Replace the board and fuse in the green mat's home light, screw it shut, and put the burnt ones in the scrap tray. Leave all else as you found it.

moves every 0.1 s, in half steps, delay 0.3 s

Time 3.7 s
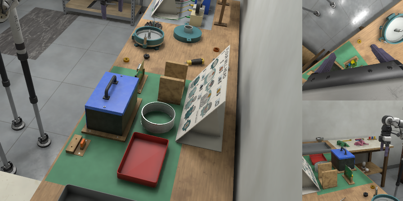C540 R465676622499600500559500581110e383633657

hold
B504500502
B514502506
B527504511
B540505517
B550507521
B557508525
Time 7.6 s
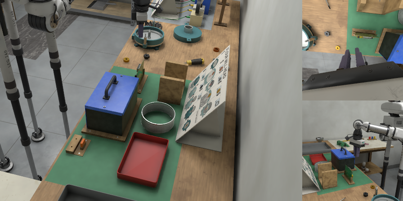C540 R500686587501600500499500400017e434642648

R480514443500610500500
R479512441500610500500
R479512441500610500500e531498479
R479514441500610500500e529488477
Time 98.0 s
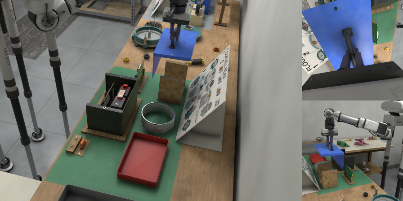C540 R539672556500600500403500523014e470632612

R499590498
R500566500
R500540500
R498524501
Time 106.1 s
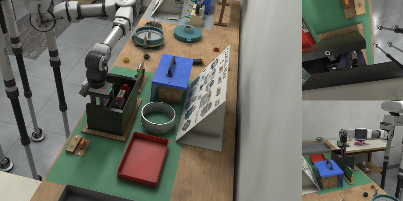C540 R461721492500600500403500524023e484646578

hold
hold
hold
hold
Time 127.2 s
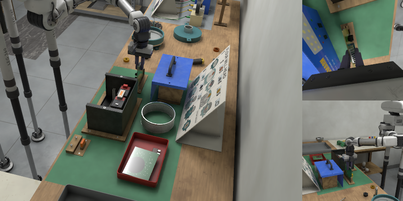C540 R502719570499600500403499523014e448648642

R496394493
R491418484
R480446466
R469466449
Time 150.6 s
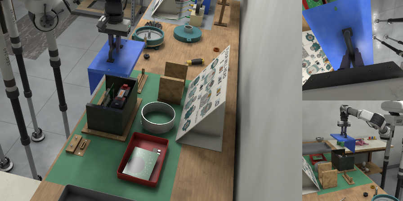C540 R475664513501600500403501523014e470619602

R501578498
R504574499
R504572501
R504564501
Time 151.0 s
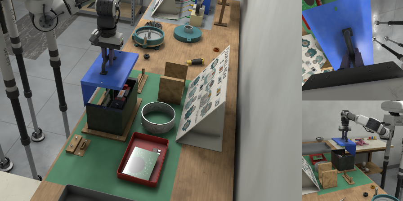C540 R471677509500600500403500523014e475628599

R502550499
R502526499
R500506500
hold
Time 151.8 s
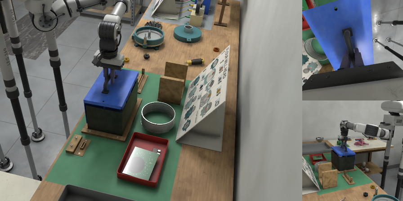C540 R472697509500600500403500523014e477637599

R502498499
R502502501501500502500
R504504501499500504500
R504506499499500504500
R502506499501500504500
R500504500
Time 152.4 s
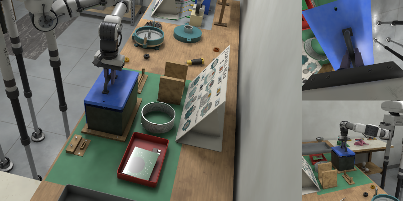C540 R472698509499600500403499523014e478637599

R500504500
R500504500
R500506500
R498504501
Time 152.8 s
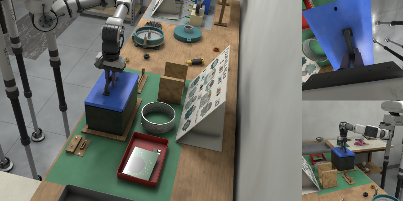C540 R473700509497600501403497523014e478639599

R498504501
R500506500
R500508500
R500506500
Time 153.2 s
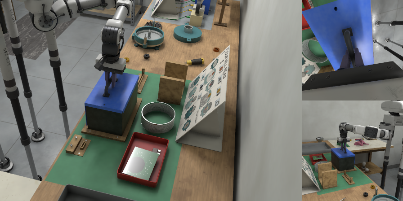C540 R473702509497600501403497523014e478640599

R500506500
R500506500
R500504500
hold
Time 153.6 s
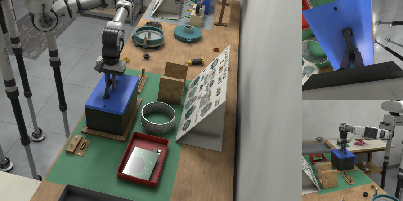C540 R473704509497600501403497523014e478641599

hold
hold
R500496500
hold
hold
hold
R500500500500500500531
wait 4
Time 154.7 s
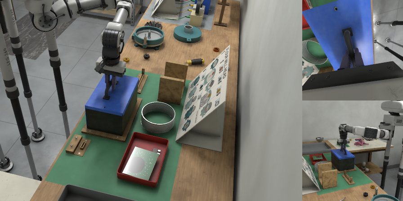C540 R473705509497600501403497523014e479641599

hold
R500490500
R498466501
R498442501
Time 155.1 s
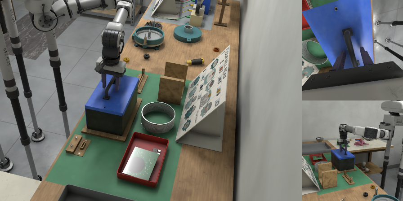C540 R473705509497600501403497523045e479641599

R495430495
R488436487500500500472
R477458469
R464480448
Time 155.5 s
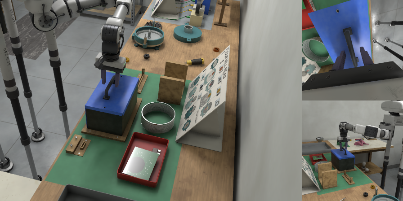C540 R473698509497600500403497523045e478638599

R448496426499500498500
R434506409
R428510400
R428514402499500498500
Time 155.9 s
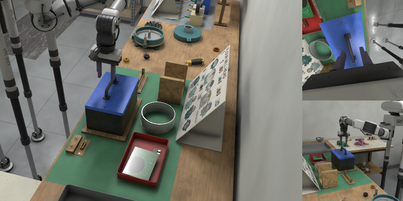C540 R468689502497600500403497523035e478632592

R435524412
R446538426498500499500
R458556441
R469574457
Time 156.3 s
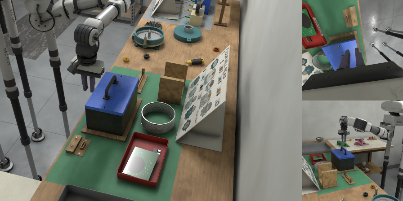C540 R453691482499600501403499523017e481629568

R482592472
R489606484
R496612493
R499606498
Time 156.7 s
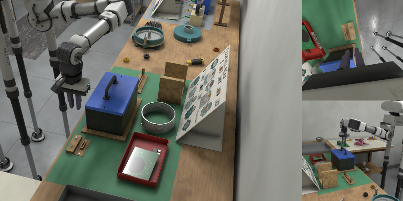C540 R443702469500600500403500523017e480633551

R500582500
R500554500
R501524502
hold
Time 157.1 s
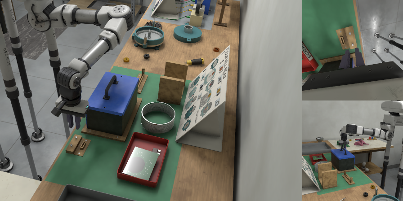C540 R442725467500600500403500523017e481645546

hold
hold
hold
R500500500
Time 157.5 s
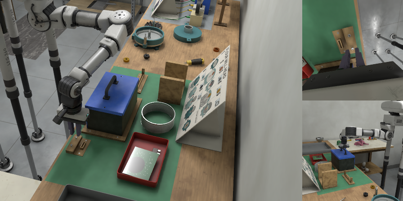C540 R442733467500600500403500523017e481648545

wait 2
R499514498
R499526498
R500528500
R502520499
R499512498
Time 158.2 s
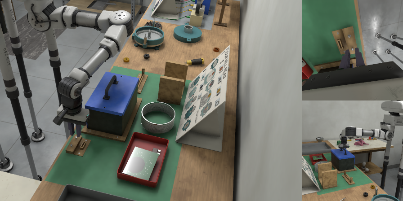C540 R441734467500600500403500523017e481649545

hold
R500500500
R501498502500498500483
hold
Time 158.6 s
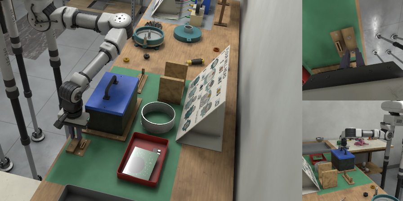C540 R442738466500600500403500523017e481652544

R500500500
hold
hold
hold
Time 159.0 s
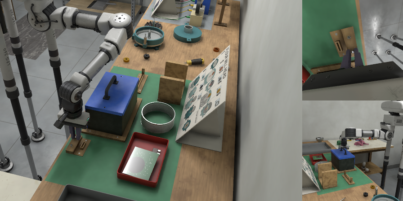C540 R442738467500600500403500522009e481651544

R500488500
R500472500e502492506
R500452500
R500434500
R500410500
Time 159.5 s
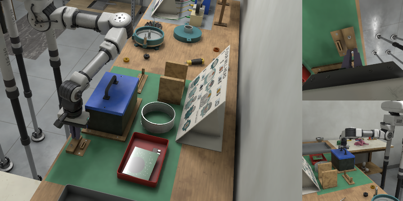C540 R442736467500600500403500522008e481651544

R500392500
R501394502
R505410505502498499500
R517434510502484499500
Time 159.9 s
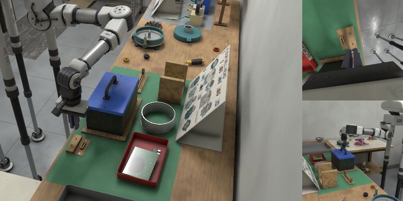C540 R442720466500600499403500522008e481644546

R527456513500464500500
R532474518500436500500
R537484521500412500500
R541492521500400500500
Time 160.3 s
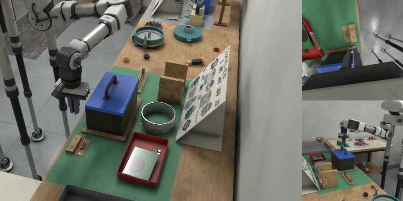C540 R444702468500600500401500514008e480634550

R541498521500396500500e502498535
R544500523500396500500e506514536
R546500522500396500500e504504534
R544500523500396500500
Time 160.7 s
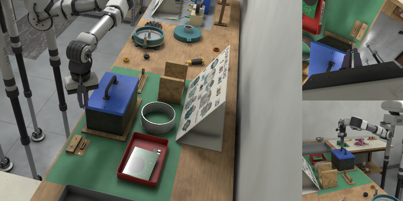C540 R452699472500600500413500451008e480628557

R542500523500396500500e504504534
R541500521500402500500e507516531
R537502519500410500500
R527504513500428500500
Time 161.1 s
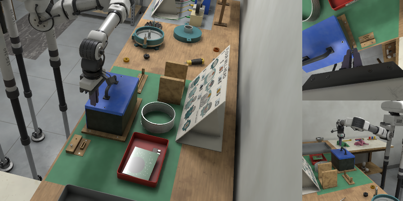C540 R462699477500600500473500404008e480628564

R515506508500450500500
R507506504500474500500
hold
R500500500
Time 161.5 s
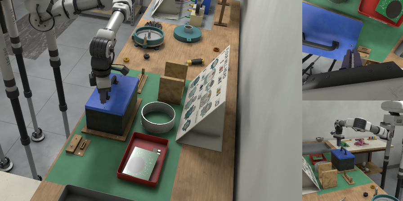C540 R469700481500600500532500405008e481629570

R500500500500500500500
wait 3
R500502500
R501506502
R501508502
R502510501
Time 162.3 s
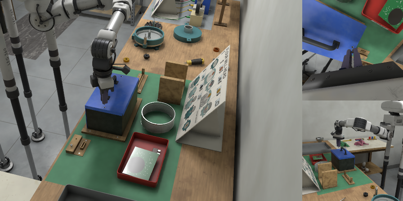C540 R469700481500600500539500408008e480628570

R502510499
R500510500
R500510500
R500508500
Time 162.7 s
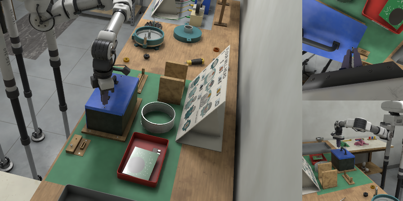C540 R469702481500600500539500408008e481629570

R500506500
R500506500
R500506500
R500504500
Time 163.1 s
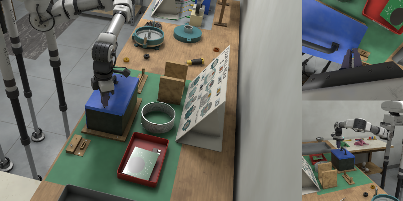C540 R470704481500600500539500408008e481630570

R500500500
hold
hold
hold
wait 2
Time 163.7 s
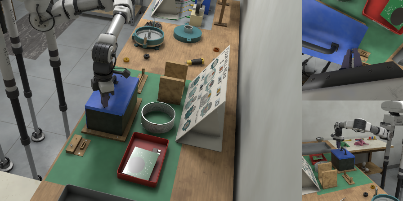C540 R470705481500600500539500408008e481630570

hold
R500502500
hold
R500504500
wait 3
R500502500
hold
R500504500
R500504500
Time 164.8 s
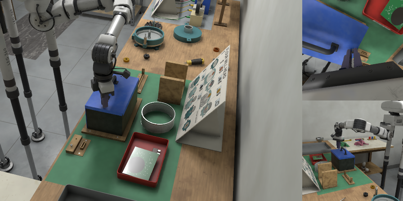C540 R469705481500600500539500408008e481631570

R500504500
R500504500
hold
R500502500
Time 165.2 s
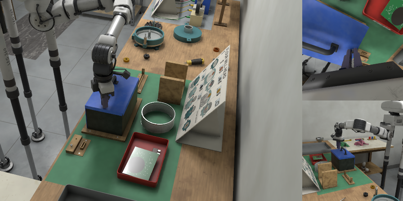C540 R469706481500600500539500408008e481631570

R500504500
hold
R500504500
hold
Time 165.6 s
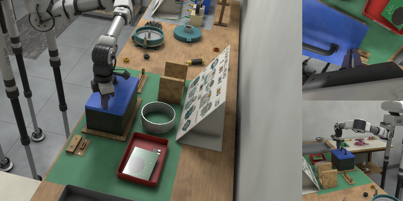C540 R469707481500600500539500408008e481631570

R500504500
hold
R502504501
hold
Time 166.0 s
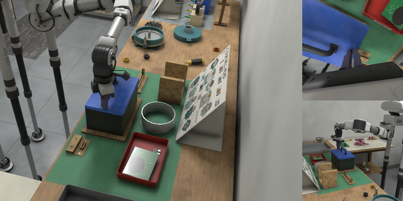C540 R469707481500600500539500408008e481632570

R500504500
R502504499
hold
R501504502
hold
hold
R503502503
hold
R504504501
R504504499
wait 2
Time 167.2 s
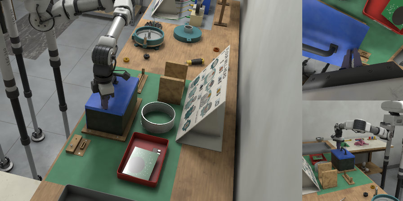C540 R469707481500600500539500408008e481632570

R503502497
R501504498
hold
R499502498
R498502499
R498504499
hold
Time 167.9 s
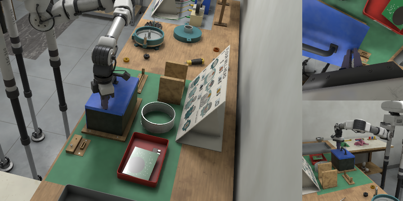C540 R469707481500600500539500408008e481632569

R496502501
R497502503
R497504503
R497504505
hold
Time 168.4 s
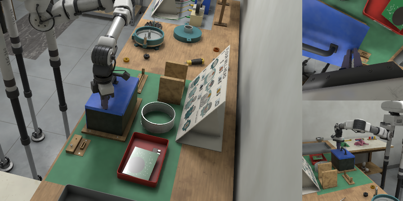C540 R469707481501600500539500408008e481631570

R500504506
R501504504
hold
R502504501
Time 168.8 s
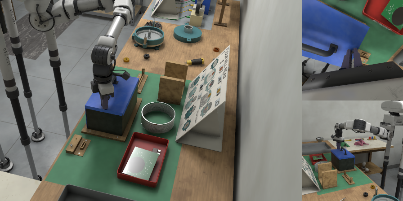C540 R469707481501600499539499408008e481631570

R502504499
hold
R501504498
hold
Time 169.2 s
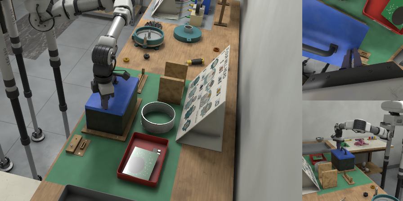C540 R469707481500600499539499408008e481632570

R499502498
R502502499
R503504497
R505504495
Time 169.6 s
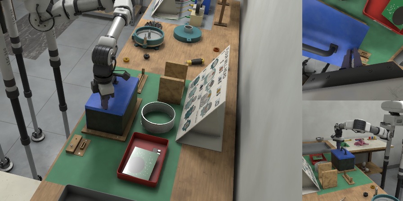C540 R469707481500600500539500408008e481632570

hold
R502502499500500500500
hold
hold
hold
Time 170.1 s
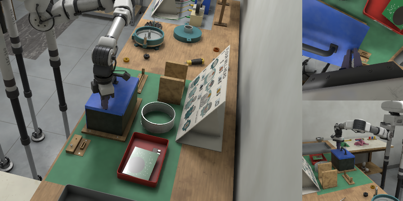C540 R469707481500600501539501408008e481632569

hold
R501502498500550500500
R502502499500600500500
R502502499500618500500
R502502499498620501500
R502502499498622501500
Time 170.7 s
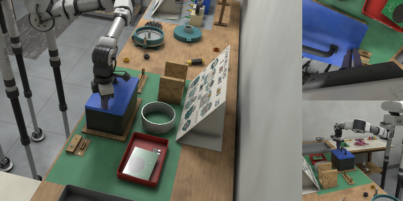C540 R469707481500600501526501403008e482632569

R502502499500622500500
R502502499500622500500
R502502499500622500500
R502502499500622500500
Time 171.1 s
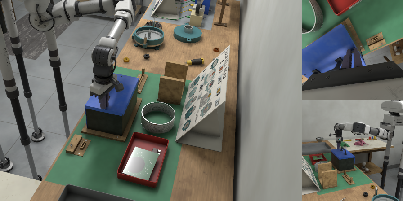C540 R469707481500600501442500419008e483637570

R502502499500622500500
R502502499500622500500
R502502499500622500500
R502502499500622500500
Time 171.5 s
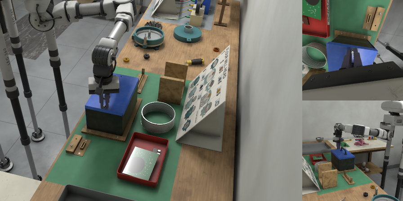C540 R469707481500600501400500495008e484641570

R502502499500620500500
R502502499500620500500
R502502499500622500500
R502502499500622500500
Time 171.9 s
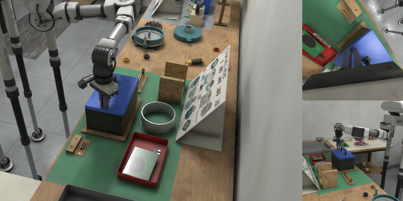C540 R469708481500600501434499575008e484644570

R502502499500622500500
R502502499500622500500
R502502499500622500500e501518498
R502502499500622500500
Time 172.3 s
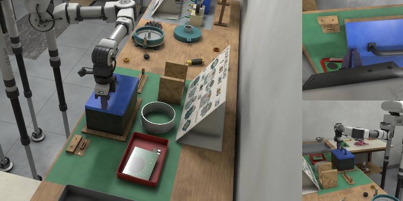C540 R469708481500600501517499599008e485647570

R502502499500614500500
R502502499500572500500
hold
R502502499500504500500
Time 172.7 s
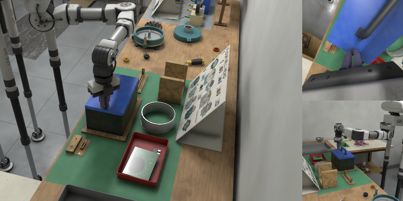C540 R469708481500600501588500548008e485650570

hold
R502502499500500500510
R502502499500500500509
hold
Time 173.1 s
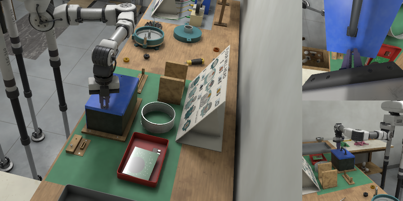C540 R469708481500600501598500518008e485651570

hold
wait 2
R500500500500492500500
R500498500500450500500
R500498500500406500500
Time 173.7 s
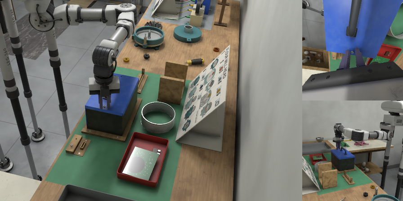C540 R470708481500600501598500518017e485651570

R500498500500386500500
R500498500500382500500
R500500500500380500500e499496498
R498500501500380500500
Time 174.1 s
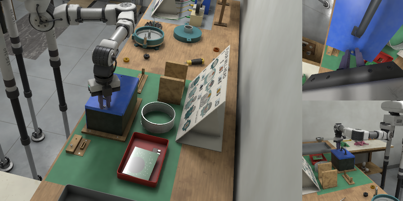C540 R470708481500600501586500551017e485650570

R498500501500380500500
R500500500500380500500
R500500500500380500500
R500500500500380500500
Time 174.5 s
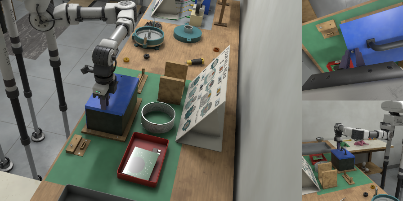C540 R469707481500600501515499599017e485648570

R500500500500380500500
R500500500500382500500
R500500500500382500500e498488501
R500500500500380500500
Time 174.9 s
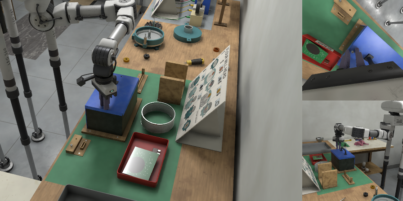C540 R469707481500600501432499574017e484645570

R500500500500380500500
R500500500500380500500
R500500500500380500500
R500500500499380498500e496486495
